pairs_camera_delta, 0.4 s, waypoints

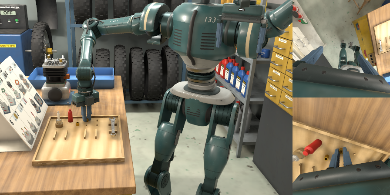R -267 92 1376, -2 93 36, 78 -21 59, 12. L 277 -155 920, -3 93 36, -86 -21 46, 110. Base. Camera 617, 3 -93 -36

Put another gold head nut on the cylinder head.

R: position x=-6 y=-66 z=-9 rotation rx=+0.0 ry=-1.9 rz=-0.6 grip=-12 | L: position x=+0 y=+0 z=+0 | base forward=+0 left=+0 turn_left=+0.0
